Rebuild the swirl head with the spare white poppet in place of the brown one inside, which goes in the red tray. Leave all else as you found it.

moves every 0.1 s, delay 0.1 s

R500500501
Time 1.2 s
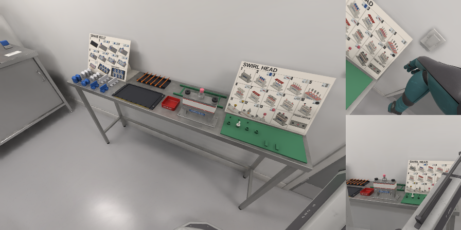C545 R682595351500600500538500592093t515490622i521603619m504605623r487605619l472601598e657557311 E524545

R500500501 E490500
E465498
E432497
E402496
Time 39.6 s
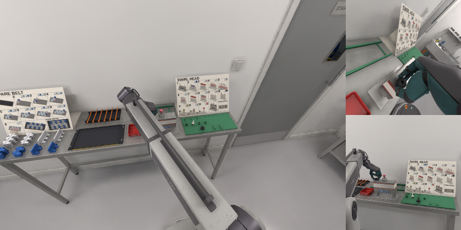C544 R466655416500600499580500559022t516527622i524563623m506563623r492530571l484530562e462608375 E488543

R501499499501448501500t500520493i498488497r500499496
R502499499501448501500r500499496
R502499499501449501500r500500496l500500498
R502499499500449501500
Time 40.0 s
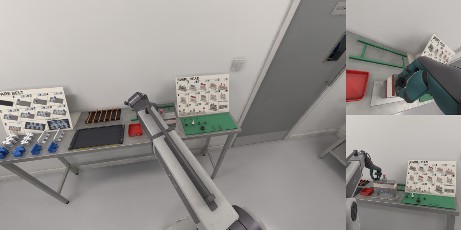C544 R466655416500600499519501598021t516528622i525563623m507564623r492529567l484531558e480608367 E488543

R502498499500452501500t500514496i498490498m499491497r500500498
R502498500501469501500t500504499i499496499m500497499r500500501l500500501
Rt500499500i500501500m500500499
Rm500501500
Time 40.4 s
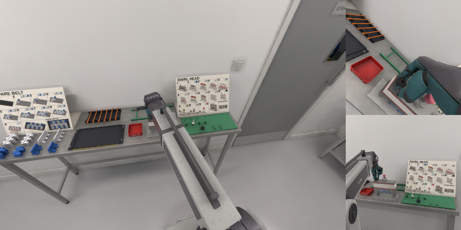C544 R466655416500600500466500594023t516527622i525564623m507565623r492529566l483531557e490609369 E488543

Rt500499500
Ri499500500m500501500
Rt500497500i500502500m500502500
Rt500494500i499508499m500507499r500500503l500500504
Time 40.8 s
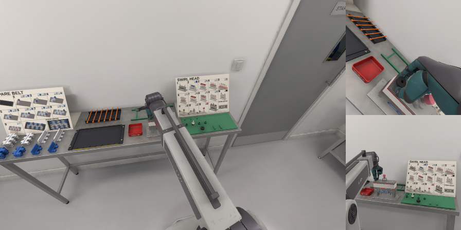C543 R466655416500600500465500594027t516525622i525567623m507568623r492529567l483531557e490608369 E488543

Rt499494500i499512499r499502505l500500505
Rt499497500i499507499r499502506l499501509
Rt499500500i500501500r499502505
Rr500501503
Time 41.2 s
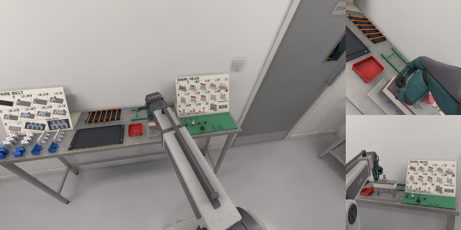C543 R466655416500600500466500594040t515520622i524576623m507574623r491531574l482531566e490608369 E488543

Rr500501502l500501504
Rr500500502
hold
Rr500500501l500501502
hold
R502500503
R503500512
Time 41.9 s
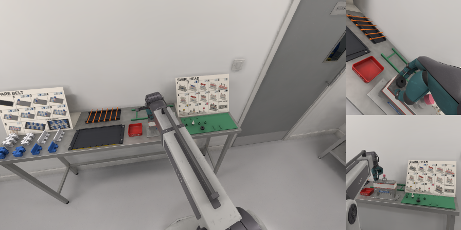C543 R466655416500600500466500594038t515521622i524574623m507574623r491532578l482532570e490608369 E488543

R505501523
R503501526
R500500523
R493500517500500500500t502508499
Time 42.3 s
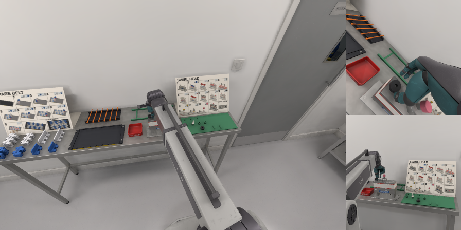C543 R467655424500600500465500594045t512514622i524574623m507574623r491532578l482532570e490608378 E488543

R487501512t504509499
R482501504t505509499
R481500496t507506499
R485500488t507502500
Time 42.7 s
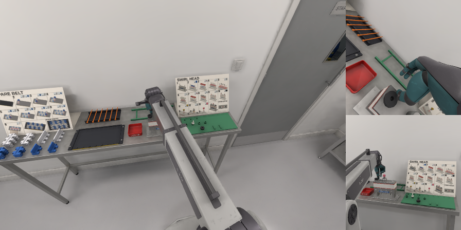C544 R462655428500600500465500594033t512526621i524574623m507574623r491532578l482532570e485608380 E488543

R492501484t506498501
R501500484t500496501
R508500485t498494501
R515500490t497495501
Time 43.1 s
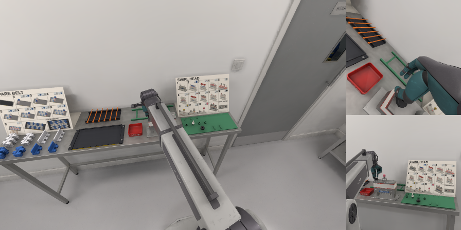C543 R459655422500600500465500594033t519526621i524574623m507574623r491532578l482532570e485608374 E488543

R519500496t496494501
R520500505t493493501
R518500513t488495501
R511500519t487502499
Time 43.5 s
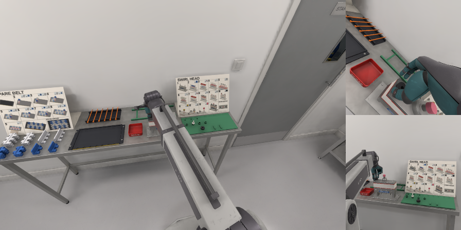C543 R466655421500600500466500594045t521514623i524574623m507574623r491532578l482532570e491608374 E488543

R503500521t491508499
R494500518t496509498
R487500512t501506499
R483500504t504503500
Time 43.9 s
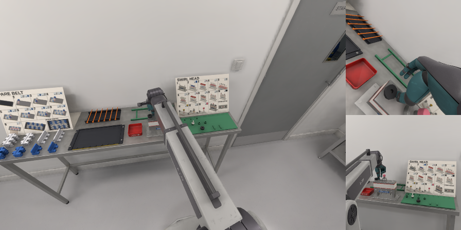C544 R465655427500600500465500594039t508520621i524574623m507574623r491532578l482532570e488608380 E488543

R483500497t507501501
R487500489t508499501
R492501483t509497501
R500501482t507493501
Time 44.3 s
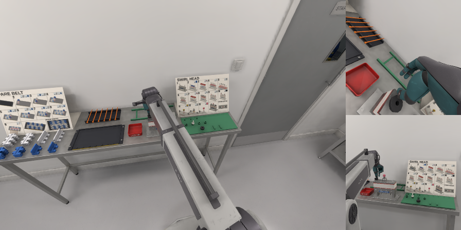C544 R459654425500600500465500594031t513528621i524574623m507574623r491532578l482532570e483608377 E488543

R508501484t504491502
R515500489t500491502
R519500496t498494501
R519500505t496496500
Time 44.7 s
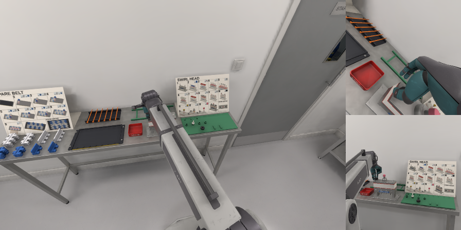C543 R462655420500600500466500594039t522520622i524574623m507574623r491532578l482532570e488608373 E488543

R517500512t492498500
R510500518t490503500
R503500520t491508499
R494500518t495511498
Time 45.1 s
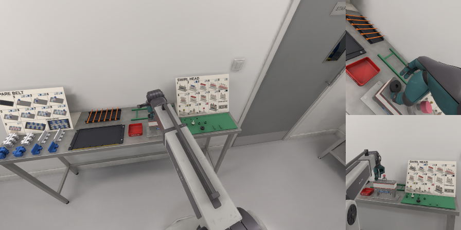C543 R467655424500600500465500594049t514510623i524574623m507574623r491532578l482532570e490608378 E488543

R487500513t500512498
R482500505t503510499
R483500497t504506500
R486500489t506503501
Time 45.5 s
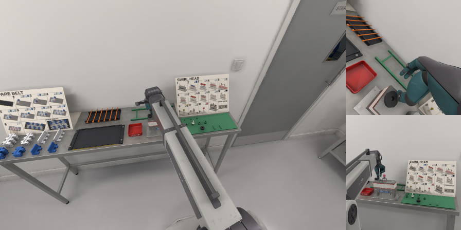C544 R462654428500600500465500594035t509525621i524574623m507574623r491532578l482532570e485608380 E488543

R491500484t507498501
R500501483t507494502
R508501484t505491502
R515501489t501489502
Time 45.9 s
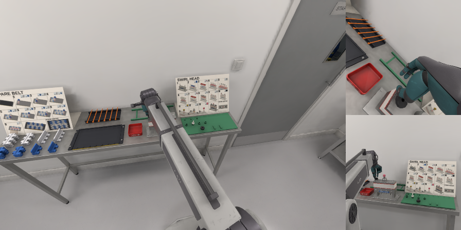C543 R459654422500600500465500594029t518530621i524574623m507574623r491532578l482532570e485608374 E488543

R519500496t497489502
R520500505t495490501
R518500512t491493501
R512501518t489500499
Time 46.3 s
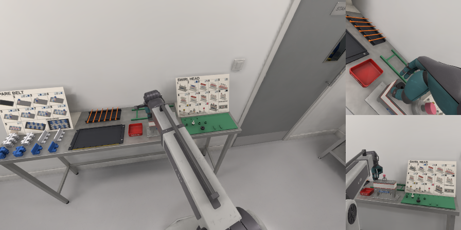C543 R466654421500600500466500594046t523513623i524574623m507574623r491532578l482532570e490608375 E488543

R503500520t489507499
R494500518t493510498
R487500513t498510498
R483500504t502509499
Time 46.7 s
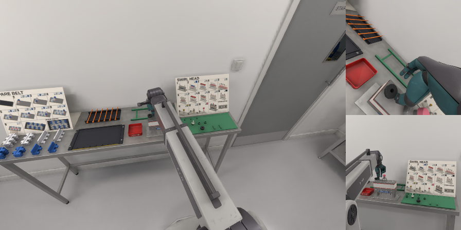C544 R465654427500600500465500594042t509517622i524574623m507574623r491532578l482532570e488608380 E488543

R483500497t504506500
R486500489t508503501
R491501484t509499501
R500501482t508494502
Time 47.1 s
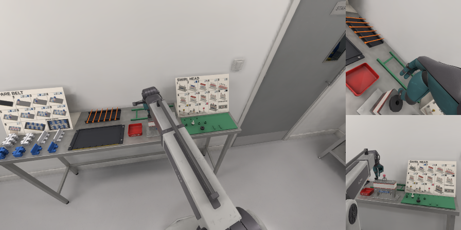C544 R459654425500600500465500594030t511530620i524574623m507574623r491532578l482532570e483608377 E488543

R508501484500500500500t505491502
R516500489t502489502
R520500494t498489502
R517500493t495490502
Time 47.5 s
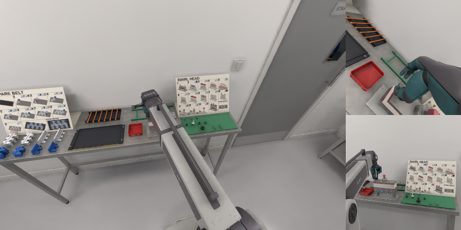C543 R462654420500600500465500594035t523524621i524574623m507574623r491532578l482532570e488608373 E488543

R512500490t491494501
R506500492t492498500
Rt497503499
Rt499504499
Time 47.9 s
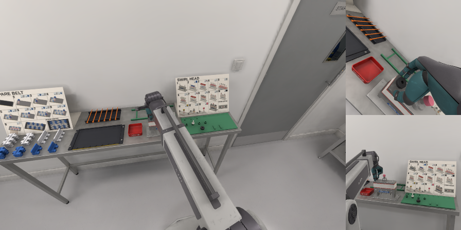C543 R466654416500600500465500594043t515516623i524574623m507574623r491532578l482532570e490608369 E488543

hold
R502499503
R504499513
R506499523t500501500
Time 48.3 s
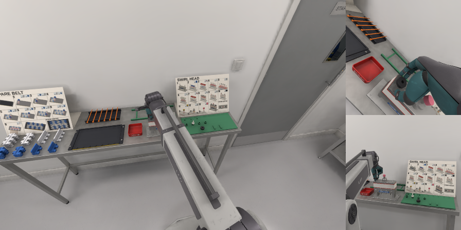C543 R466654417500600500465500594039t515520622i524574623m507574623r491532578l482532570e490608371 E488543

R504500525
R500500522
R493500517t502509499
R487500512t504510499
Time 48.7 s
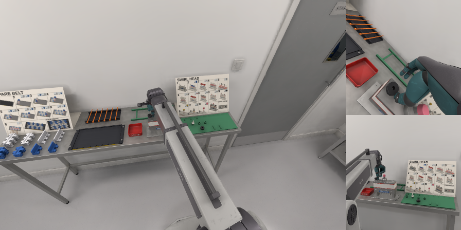C543 R466654426500600500465500594044t511515622i524574623m507574623r491532578l482532570e489607380 E488543

R482500505t505510499
R481500497t507507500
R486500489t507502500
R492500484t502497500
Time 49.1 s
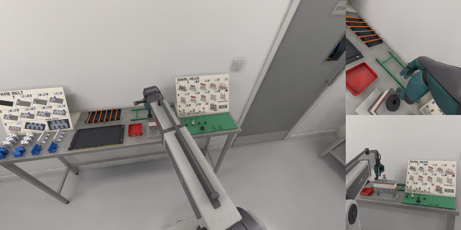C544 R460654427500600500465500594033t516526621i524574623m507574623r491532578l482532570e484607379 E488543

R501500484t499495500
R508500486t498496501
R515500491t496494501
R519500495t495493501
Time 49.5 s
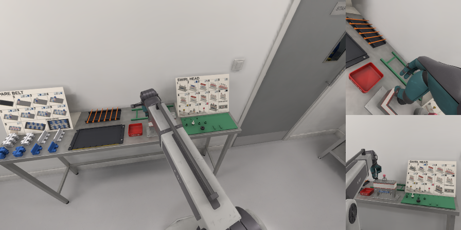C543 R460654420500600500465500594034t519525621i524574623m507574623r491532578l482532570e486607373 E488543

R517500493t493494501
R513500491t490496501
R506500493t491500500
Rt499502500
